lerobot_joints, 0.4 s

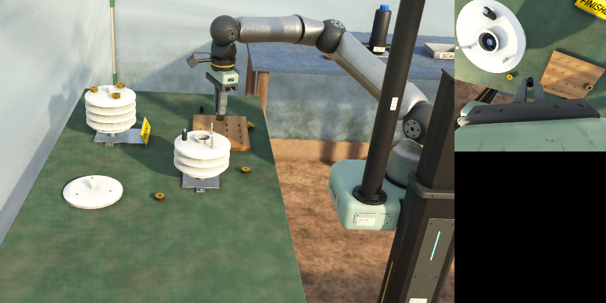R joints -33 67 95 87 -68 95 9, 148 544 168, 0 0 -100, 92 40 0, 13. Torso joints 495. Base. Camera -1235 608 774, 88 -6 -47, -3 -100 6
{"j1.pos": -33.5, "j2.pos": 67.4, "j3.pos": 94.6, "j4.pos": 87.2, "j5.pos": -67.6, "j6.pos": 95.4, "j7.pos": 9.2, "grip.pos": 12, "t1.pos": 494.7, "forward.pos": 0.0, "left.pos": 0.0, "turn_left.pos": 0.0}

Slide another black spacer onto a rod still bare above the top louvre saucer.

{"j1.pos": -41.7, "j2.pos": 65.5, "j3.pos": 93.2, "j4.pos": 83.1, "j5.pos": -65.8, "j6.pos": 95.5, "j7.pos": 20.1, "grip.pos": 0, "t1.pos": 494.6, "forward.pos": -0.1, "left.pos": 0.0, "turn_left.pos": 0.0}
